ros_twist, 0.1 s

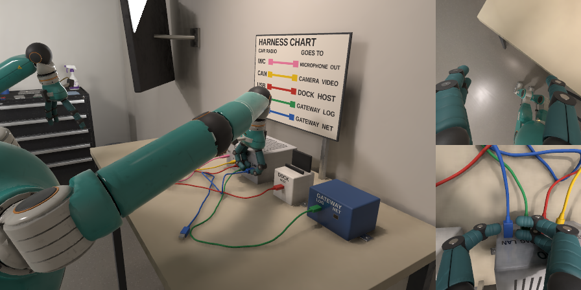R 691 -109 43, -1 11 -99, 18 98 11, 21, tips 0 -19 130, 12 19 130, -12 18 129. L 340 419 165, 24 9 -97, 33 -94 0, 126, tips 0 75 145, 12 -74 147, -12 -74 147. Base. Camera 0 -706 432, 65 69 -31, 73 -68 0

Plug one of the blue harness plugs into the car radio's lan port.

right_twist: {linear: {x: 0.000, y: 0.000, z: 0.000}, angular: {x: 0.00, y: 0.00, z: 0.00}}
right_gripper: {position: 0.021}
right_thumb: {thumb_x: 0.000, thumb_y: 0.000, thumb_z: 0.000}
right_index: {index_x: 0.000, index_y: 0.000, index_z: 0.000}
right_middle: {middle_x: 0.000, middle_y: 0.000, middle_z: 0.000}
left_twist: {linear: {x: 0.000, y: 0.000, z: 0.000}, angular: {x: 0.00, y: 0.00, z: 0.00}}
left_gripper: {position: 0.126}
left_thumb: {thumb_x: 0.000, thumb_y: 0.000, thumb_z: 0.000}
left_index: {index_x: 0.000, index_y: 0.000, index_z: 0.000}
left_middle: {middle_x: 0.000, middle_y: 0.000, middle_z: 0.000}
cmd_vel: {linear: {x: -0.003, y: 0.000}, angular: {z: 0.00}}
